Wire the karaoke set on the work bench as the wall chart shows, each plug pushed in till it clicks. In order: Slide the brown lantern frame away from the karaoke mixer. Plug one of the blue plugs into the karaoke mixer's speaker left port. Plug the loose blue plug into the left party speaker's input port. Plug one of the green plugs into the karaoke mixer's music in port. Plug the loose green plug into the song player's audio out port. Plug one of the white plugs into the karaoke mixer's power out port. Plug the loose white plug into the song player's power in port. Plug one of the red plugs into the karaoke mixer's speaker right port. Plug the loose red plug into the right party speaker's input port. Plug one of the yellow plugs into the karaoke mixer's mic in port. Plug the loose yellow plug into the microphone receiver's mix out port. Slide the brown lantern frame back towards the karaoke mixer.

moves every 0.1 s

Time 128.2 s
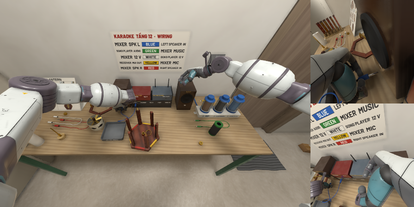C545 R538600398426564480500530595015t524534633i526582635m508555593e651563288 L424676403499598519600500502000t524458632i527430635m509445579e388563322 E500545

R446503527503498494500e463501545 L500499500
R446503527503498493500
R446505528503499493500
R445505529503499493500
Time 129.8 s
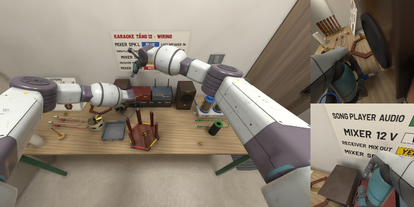C545 R450609436450585483497519598015t524534633i526582635m508555593e566559339 L424676404499598519600500502000t524458632i527430635m509445579e388563322 E500545

R442517502501501499500
R443518500
R446521499
R453525499
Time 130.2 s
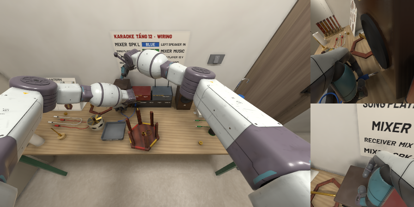C545 R428616436451585483498519598015t524534633i526582635m508555593e543562339 L424676404500598519600500502000t524458632i527430635m509445579e388563322 E500545

R471529500
R488532500e484512495
R500529501
R501520500
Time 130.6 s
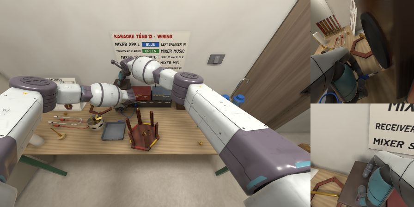C545 R423627436451585483498518598015t524534633i526582635m508555593e532566336 L424676403500598519600500502000t524458632i527430635m509445579e388563322 E500545

R501513500501500500500
R500512499
Ri499501501
hold
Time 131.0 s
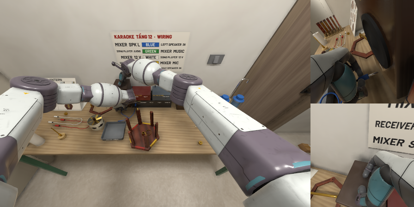C545 R423629437450586485498516599014t524534633i527582633m508555593e532568337 L424676404500598519600500502000t524458632i527430635m509445579e388564323 E500545

R500510499
Ri499502503
Ri498503504
L500498504
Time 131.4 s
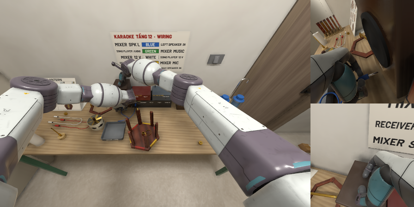C545 R423628437450586486498515599014t524534633i527581633m508555593e532568337 L424676404499598519600500502000t524458632i527430635m509445579e388564323 E500545

Ri498504504 L501497509501498500500
Ri498504504 L501497512502498500500
L501498511
Ri498505505 L500499509
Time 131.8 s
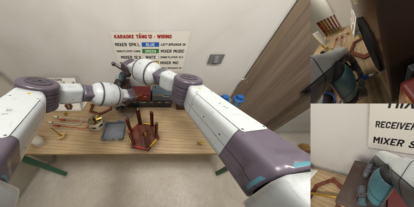C545 R423628437451586486498515599014t524534633i526581634m508555593e532568337 L424676407499598520600500504000t524458632i527430635m509445579e390564324 E500545

Ri497505505 L500499508
L499499507
Ri497506504
hold
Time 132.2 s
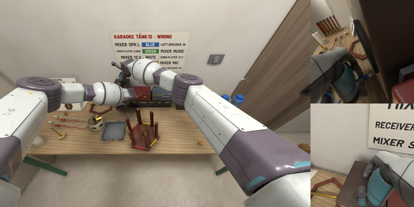C545 R423628437451586486498515599014t524534633i526581635m508555593e532568337 L424675409499598520600500504000t525458632i527430635m509445579e391565324 E500545

hold
hold
Ri497506504
Ri497507504 L499500504
hold
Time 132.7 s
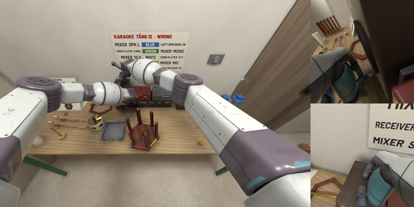C545 R423628437451586486498515599014t524534633i526582635m508555593e532568337 L424675409499598521600500504000t525458632i527430635m509445579e391565324 E500545

hold
hold
Ri497507504 L499500507
L499501511
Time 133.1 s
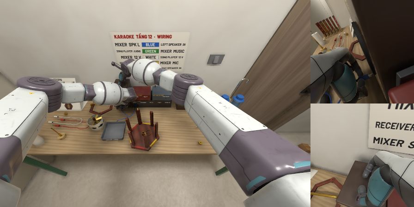C545 R423628437451586486498515599014t524534633i526582635m508555593e533568337 L424675410499598520600500504000t524458632i527430635m509445579e391565325 E500545

Ri497508504 L499501514
L499501515
L499501516
L499501518e511499505
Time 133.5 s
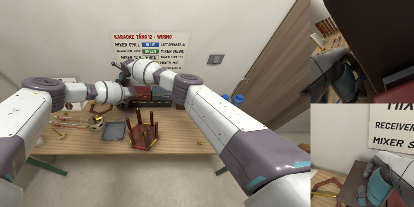C545 R423628437451586486498515599016t524534633i525584636m508555593e532568338 L424675414499598521600500504000t522457632i527430635m509445579e393566326 E500545

Ri498505503 L499502519
L499501518
Ri498504502 L499502513
Ri498503502
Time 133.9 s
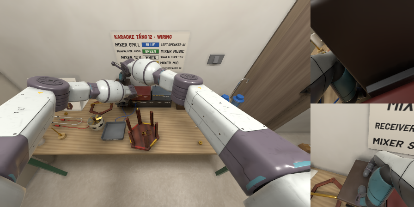C545 R423628437451586486498515599017t524533633i525587637m508555593e532567337 L423675418499598521600500504000t521457632i527430635m509445579e396566327 E500545

R499514499
Ri499500501
Ri499499501
Ri499498501 L500501507t504490496i502511494m500499499
Ri499497501 L499499505500500500500t504492497i502509495
Ri499497501 L499499503t504494498i502507496
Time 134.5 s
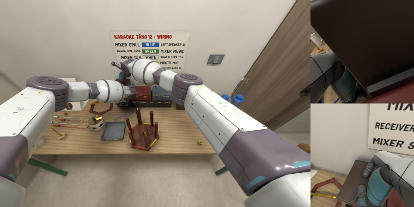C545 R423628437451586486498515599016t524533633i525585636m508555593e532568337 L423675418499598521600500504000t521457632i527430635m509444578e396566327 E500545

Ri499497501 L499499501t504495498i501506497
Ri499497501 L500500501t504496498i501505497
L500500501t503497498
Ri499498501 Lt502497499i501504498
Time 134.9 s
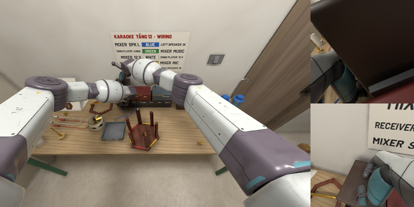C545 R423628437451586486498515599014t524534633i526582635m508555593e532568337 L423675417499598521600500504001t523458632i528430636m509444578e395566326 E500545

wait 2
Lt501498499i500502499
Ri499501502 Lt500500499i500500499
Lt500501500i500499500
Lt500501500
Lt500501500i500499500
Lt500502500i500499500
Ri498502503 Lt500505500i499494500m500500501
Lt501508502i499490500m500501507
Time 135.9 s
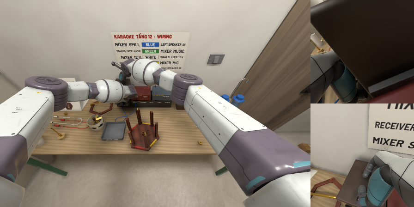C545 R423628437451586486498515599014t524534633i526582635m508555593e532568337 L423674417499598521600500504005t523461632i527427636m509444578e395566326 E500545

Lt501507501i498490499
Lt501503500m500500507
Ri498502503 Li499498500m500500507
Ri498503503 Lt500499500m500500507
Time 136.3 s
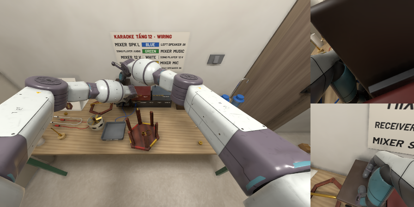C545 R423628437451586486498515599014t524534633i526582635m508555593e532568337 L423674417499598521600500504016t524467633i526417635m509445587e395566327 E500545

hold
Lm500500503
L499496499
L499487494
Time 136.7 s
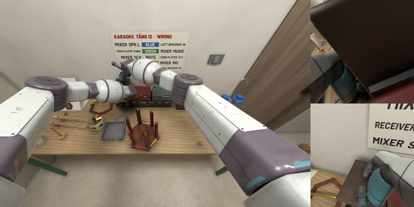C545 R423628437451586486498515599014t524534633i526582635m508555593e532568337 L423674417499598521600500504015t524467633i526417635m509445593e395565326 E500545

R499507498i498503503 L500480486e483483495
R499498498 L500481474e478482492
R499488499498500500500 L500486469e477486490
R499479500i498503501 L500490472e481490490
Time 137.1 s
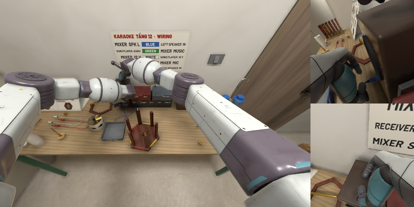C545 R423626436451586485498516599016t524534633i525585638m508555593e533566337 L424666407499598522600500504015t524467633i526417635m509445593e387559322 E500545

R500473501500500500500i500499499 L500493481
R501475501i501498498
R501478501500500500500i501498498 L500502497
R500479502501500500500
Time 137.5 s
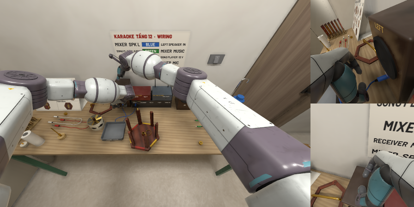C545 R423615437451586486499516599015t524533633i526583636m508555593e534561338 L424664402499598522600500504015t524467633i526417635m509445593e384557321 E500545

R500485502i500499499
hold
hold
L500502499
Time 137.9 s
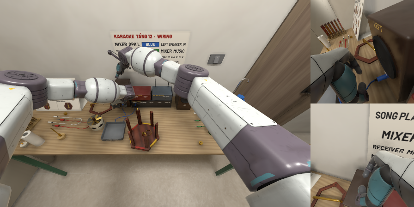C545 R423610437451586486499515599015t524534633i526583635m508555593e535559338 L424664402499598521600500504015t524467633i526417635m509445593e384557321 E500545

hold
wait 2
L500503499
R500503500 L501503498
R500504500 L501503498
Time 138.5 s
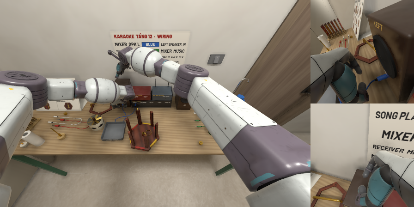C545 R423611437451586486499515599015t524534633i526583635m508555593e535559338 L424665402499598521600500504015t524467633i526417635m509445593e384557321 E500545

hold
L500502499
hold
hold
R500489499 L500492492
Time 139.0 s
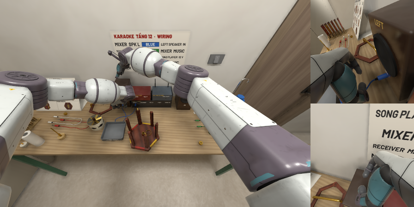C545 R423611437451586486499515599015t524534633i526583635m508555593e535559338 L424665401499598521600500504015t524467633i526417635m509445593e384558321 E500545

R501476499e503484502 L500481484
R503458499e505475503 L500467475
R506451496500499499500e509473503 L502460470501502499500
R517453491e523476505 L506455471502506498500e474473483
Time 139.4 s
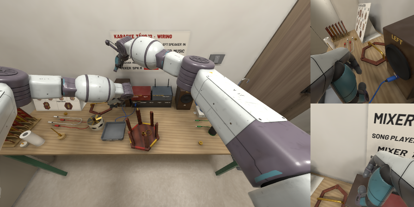C545 R425595436451586486498515599015t524534633i526583635m508555593e538551339 L425652392500597523600499502015t524467633i526417635m509445593e376551317 E500545

R530462488499499498500 L511452477503509498500e476472483
R544479485499499497500 L516448487505513498500e479472483
R551500481499499496500 L521450493506516497500e481475483
R553516479499499496500 L522451498506517496500e482477483
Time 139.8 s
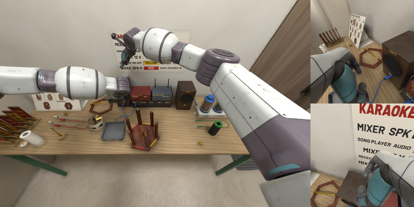C545 R442589430455588486499514599015t524534633i526583635m508555593e556546341 L432631387508595529598497483015t524467633i526417635m509445593e367540309 E500545

R550520479499499496500 L522451500507518496500e483478483
R549523480499499496500 L520451500507518496500e483480482
R549525480498499496500 L520452499507518496500e484482481
R550525480498499496500 L520451500507518496500e484483480
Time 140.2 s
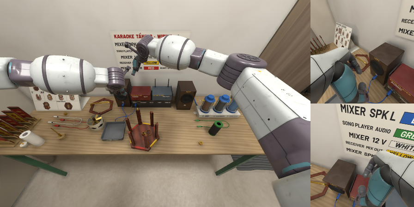C545 R462597421460591486499515599015t524534633i526583635m508555593e579549338 L441611386521591535591495459015t524467633i526417635m509445593e361532302 E500545

R550524480499499497500 L521451500508518496500e485484480
R550526479499499497500 L521453499508518496500e485486480
R550525480499499496500 L521452500508518496500e486488481
R549522480499499496500 L520452501507517496500e487489481
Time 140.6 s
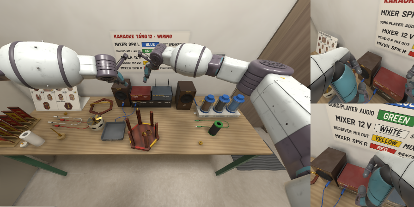C545 R482607413464592486499515599015t524534633i526583635m508555593e598552332 L450591386534586538577497437015t524467633i526417635m509445593e355525295 E500545

R549524480499499496500 L518457500506516496500e489491483
R549524480499499496500 L515465500506513496500e491493486
R549525480498499496500 L511475500504510497500
R549524480498499496500 L506487501502506498500
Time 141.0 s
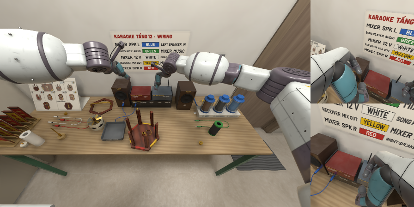C545 R502617405469594484499516599015t524534633i526583635m508555593e614555324 L456578386543582537566499425015t524467633i526417635m509445593e352522290 E500545

R548522481499499496500e536504475
R548523480499499496500e535503474
R548524480499499496500e534503473
R549524480499500496500e533504472
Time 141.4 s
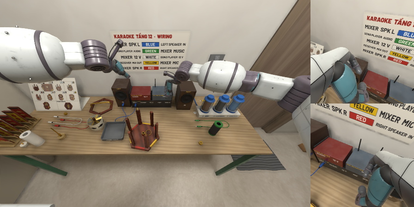C545 R522626397475595484498516599015t524534633i526583635m508555593e629557313 L456578386544582537565499424015t524467633i526417635m509445593e351522289 E500545

R549523480500500497500e532503471
R549523480499499497500e531503470
R549524480499499496500e529503470
R548523481499499496500e527502470
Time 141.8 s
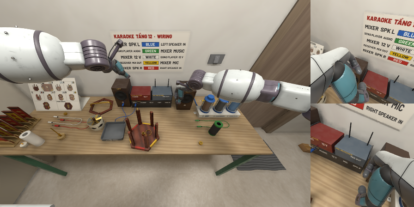C545 R542635389479596484499516599015t524534633i526583635m508555593e641558301 L456577386544582537565499424015t524467633i526417635m509445593e351522288 E500545

R548523481500500496500e525501469
R548524480499500496500e524501468
R549523480499500497500e523500468
R549524480499499497500e522500468
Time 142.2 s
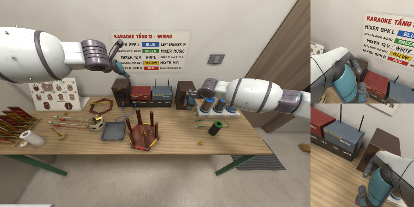C545 R562645382484597483499517599015t524534633i526583635m508555593e651559288 L456578386544582537565499424015t524467633i526417635m509445593e351522289 E500545

R549525479500499496500e520500468
R548523480500499496500
R548522481500500496500
R548525480499500496500
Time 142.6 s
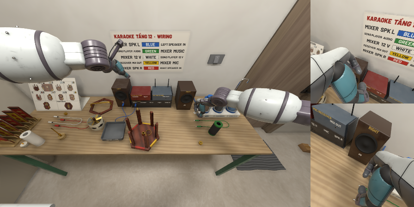C545 R582655374490598483499517599015t524534633i526583635m508555593e659559275 L456578387544582537565499424015t524467633i526417635m509445593e351522289 E500545

R546526481500500497500
R537533485500499497500
R525539489e502506493
R511538494
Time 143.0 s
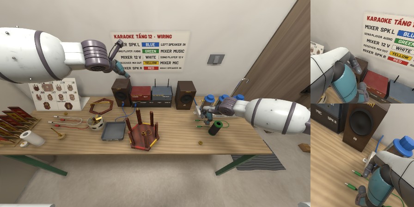C545 R595668368493598482498517598015t524534633i526583635m508555593e662561268 L456578387544582537565499424015t524467633i526417635m509445593e351522289 E500545

R502528498
R498516500
hold
R500500500
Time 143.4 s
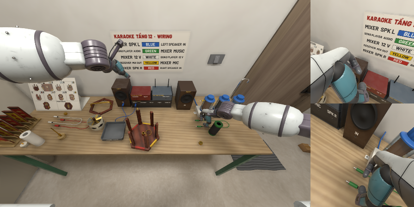C545 R595674368493598483499517598015t524534633i526583635m508555593e662563269 L456578387544582537565499424015t524467633i526417635m509445593e351522289 E500545

hold
hold
hold
hold
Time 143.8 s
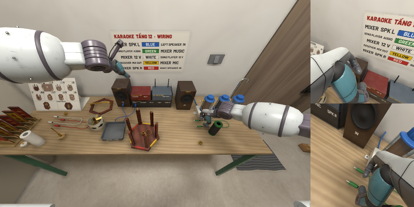C545 R595674368493598483499517598015t524534633i526583635m508555593e662563269 L456578387544582537565499424015t524467633i526417635m509445593e351522289 E500545

R500498501 L500499501
L500498501
R500498500
hold
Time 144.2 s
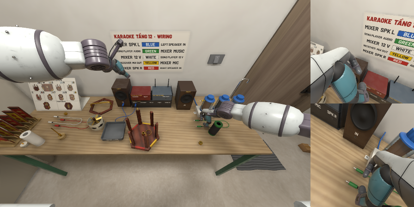C545 R595673368493598483499517598015t524534633i526583635m508555593e662563269 L456577387544582537565499424015t524467633i526417635m509445593e351522289 E500545

hold
hold
R498509499500501499500
R496518498500502499500
R495524497500502500500
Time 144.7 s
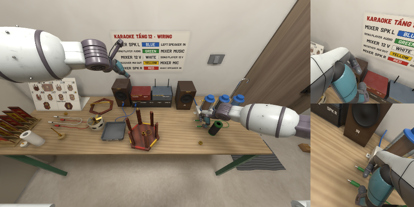C545 R594678367493598482500518598015t524534633i526583635m508555593e661565270 L456577387544582537565499424015t524467633i526417635m509445593e352522289 E500545

R497523498500502500500
R498520499
R498515499
R499508500
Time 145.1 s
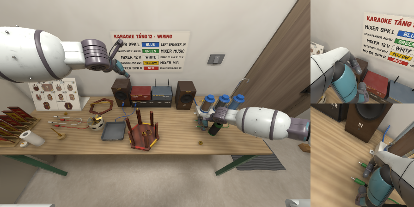C545 R593685367493598482502518598015t524534633i526583635m508555593e659569271 L456577387544582537565499424015t524467633i526417635m509445593e351522289 E500545

hold
hold
hold
R500502500
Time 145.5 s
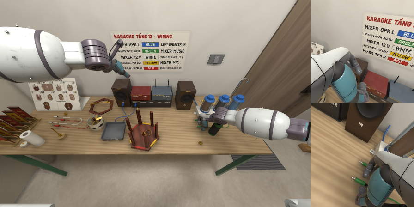C545 R593686367493598483502517598015t524534633i526582635m508555593e659569272 L456577387544582537565499424015t524467633i526417635m509445593e352522289 E500545

R500503500
hold
hold
Ri500500501
R501501500t500504500i500497501
